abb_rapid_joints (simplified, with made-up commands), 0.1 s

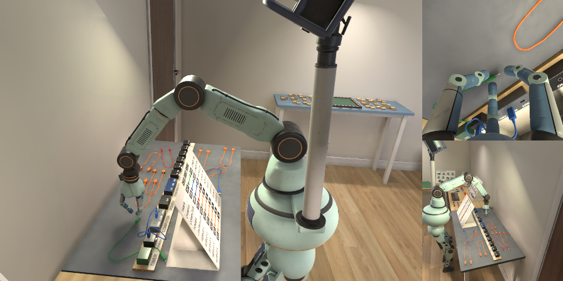R joints 0 55 85 -5 36 168, 557 -12 44, -2 -5 -100, -96 -29 3, 28, tips 0 -16 147, 28 16 146, -16 9 147. Torso joints 313. Base. Camera 190 1021 843, 6 -91 -41, -100 -8 4
MoveAbsJ [-0.2,55.0,85.0,-5.2,36.4,167.7], v10, fine, tool0;
g_MoveTo 28.0;
Set_thumb [0.0,-15.7,146.5];
Set_index [28.0,16.1,146.2];
Set_middle [-15.6,9.0,146.5];
Set_torso [312.6];
Set_base [0.0,0.0,0.0];

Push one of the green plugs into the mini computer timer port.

g_MoveTo 29.1;
Set_thumb [0.0,-15.5,146.5];
Set_index [32.0,18.1,146.2];
Set_middle [-13.6,8.0,146.5];
Set_base [0.0,-0.1,0.0];
